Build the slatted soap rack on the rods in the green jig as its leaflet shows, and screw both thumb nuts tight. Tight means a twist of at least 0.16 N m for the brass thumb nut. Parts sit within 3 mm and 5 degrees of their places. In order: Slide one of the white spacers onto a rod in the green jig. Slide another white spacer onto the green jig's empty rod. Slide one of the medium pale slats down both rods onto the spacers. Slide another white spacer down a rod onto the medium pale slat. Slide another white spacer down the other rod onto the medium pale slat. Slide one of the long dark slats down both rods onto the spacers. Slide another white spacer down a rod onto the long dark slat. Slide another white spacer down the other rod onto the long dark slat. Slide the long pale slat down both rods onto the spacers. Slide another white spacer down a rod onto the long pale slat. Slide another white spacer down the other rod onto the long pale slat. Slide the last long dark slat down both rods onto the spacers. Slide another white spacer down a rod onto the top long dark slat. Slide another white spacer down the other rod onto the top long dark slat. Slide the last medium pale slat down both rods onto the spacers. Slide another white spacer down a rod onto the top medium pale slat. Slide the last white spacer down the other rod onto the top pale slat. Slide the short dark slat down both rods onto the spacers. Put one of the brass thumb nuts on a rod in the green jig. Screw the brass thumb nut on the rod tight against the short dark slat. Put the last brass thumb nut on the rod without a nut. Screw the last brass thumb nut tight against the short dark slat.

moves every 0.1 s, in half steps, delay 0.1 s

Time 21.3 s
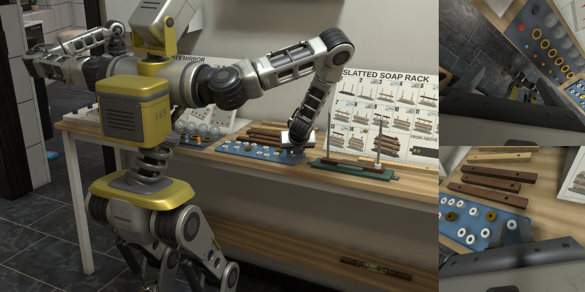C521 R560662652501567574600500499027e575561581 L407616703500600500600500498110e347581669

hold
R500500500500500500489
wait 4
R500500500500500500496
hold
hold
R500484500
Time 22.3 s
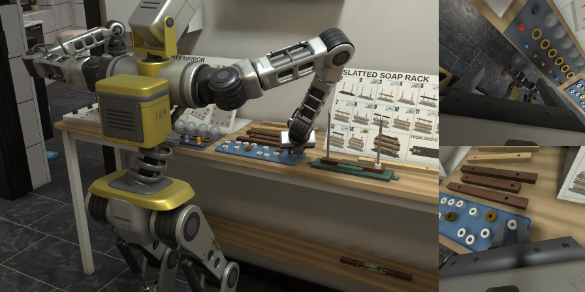C521 R560662652501567574600500499019e575561581 L407616703500600500600500498110e347581669

R500464500
R502438496e482444477
R505422489498498499500
R514418473498494499500
R522424457500492500500
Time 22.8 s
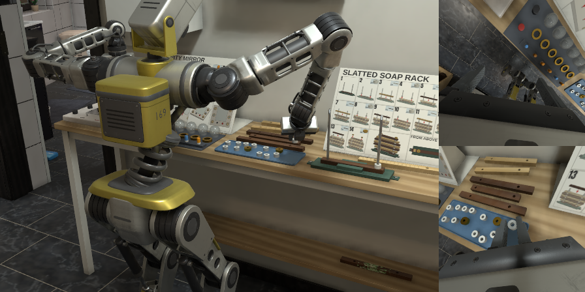C521 R561645649499568574600500501019e570548569 L407616703500600500600500498110e347581669

R521440453502492501500
R518456460500492500500
R518462464500492500500
R519462463498492499500
R518462460498492499500
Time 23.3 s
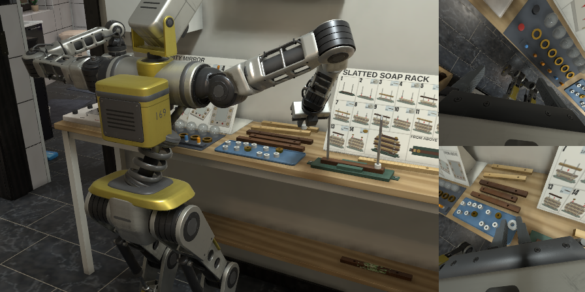C521 R567631637494567574600500509019e564553538 L407616703500600500600500498110e347581669

R518460460500492500500e470516436
R520458461500492500500e468502450
R524448452500492500500e459498449
R531438441499488502500e455504445
R545444450500486500500e472510465
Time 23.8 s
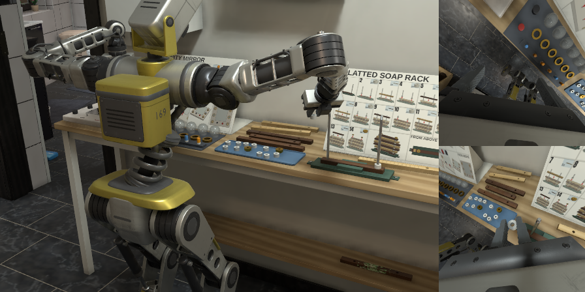C521 R572620626488567573599500516019e557554525 L407616703500600500600500498110e347580669

R557460471500488500500
R556480492500490500500
R546494505500494500500
R526500505
R510500502
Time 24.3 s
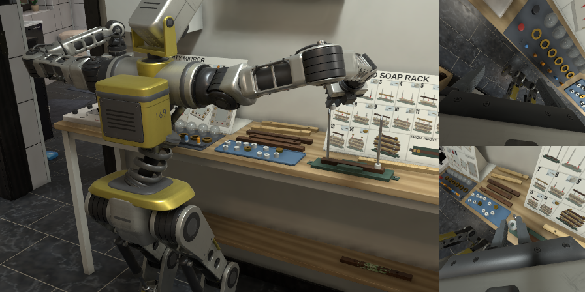C521 R585612621481567572597500525019e557560522 L408616703500600500600500498110e347581669

R502500501500500500500
R500500500
hold
hold
R497500512
R496502524
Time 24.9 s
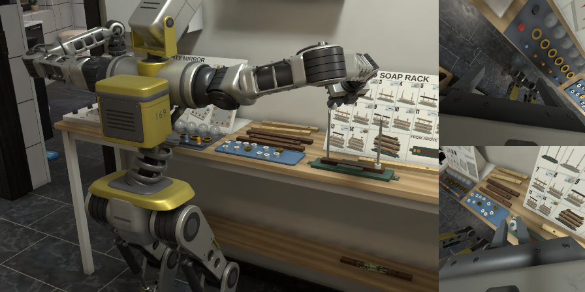C521 R585612622481567572597500525019e557560523 L407615703500600500600500498110e348581669

R494504528500498500500
R493504525
R496502518
R497502512
R498506504
